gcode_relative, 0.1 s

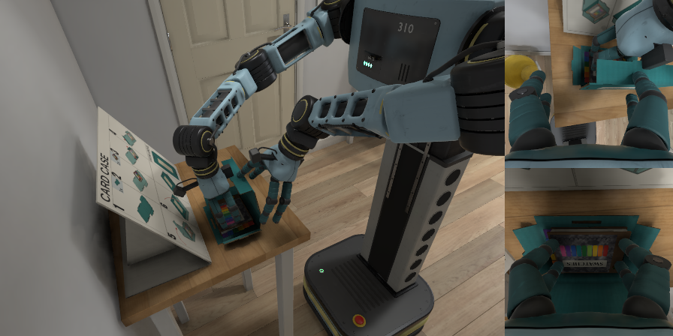R 527 -62 38, -16 1 -99, -3 -100 0, 80, tips 19 -48 132, 19 48 131, -19 48 132, -19 -47 131. L 462 22 122, 50 -21 -84, -3 -97 23, 112, tips 18 67 131, 19 -66 131, -19 -66 131, -19 66 131. Base. Camera 647 483 572, -29 -75 -60, -91 41 -8

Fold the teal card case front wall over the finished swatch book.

T1 G91 G1 X0.6 Y0.9 Z2.9 A0.0 B0.0 C0.0 S77.2
T1 M100 (index) 0.0 -1.5 0.1
T1 M100 (ring) 0.0 1.4 0.0
T2 G91 G1 X1.4 Y0.9 Z0.1
T2 M100 (thumb) 0.5 -1.0 0.2
